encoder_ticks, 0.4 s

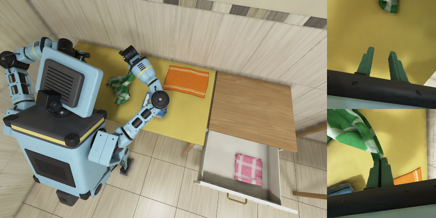R joints 135 36 -79 90 -94 91 -36, 619 -177 996, 35 9 -93, 94 -2 34, 2. L joints 152 37 -94 104 106 -93 -18, 509 157 1005, 16 1 -99, -98 -9 -16, 30. Torso joints 297. Base. Camera 5 -551 1787, 41 13 -90, 28 -96 -1
3589,2456,1145,3072,978,3086,1644,2,3775,2464,973,3228,3253,987,1842,30,297,0,0,2048

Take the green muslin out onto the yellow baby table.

3589,2456,1145,3073,979,3085,1644,4,3723,2368,955,3172,3247,1024,1926,30,298,0,0,2048
